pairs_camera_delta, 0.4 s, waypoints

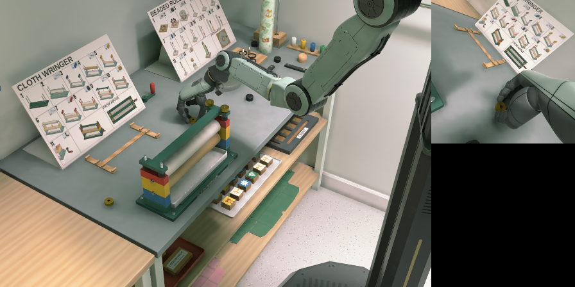R -80 -91 1899, 1 79 61, -98 -11 16, 19, tips 19 36 149, 31 75 150, 8 73 150, -13 49 72. Base. Camera 1119, 0 -79 -62

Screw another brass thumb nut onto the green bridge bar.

position x=-3 y=-18 z=-28 grip=-15 thumb thumb_x=+1 thumb_y=+8 thumb_z=-2 index index_x=-1 index_y=-6 index_z=-2 middle middle_x=-1 middle_y=-4 middle_z=-1 ring ring_x=+0 ring_y=+2 ring_z=-4 | base forward=+0 left=+0 turn_left=+0.0
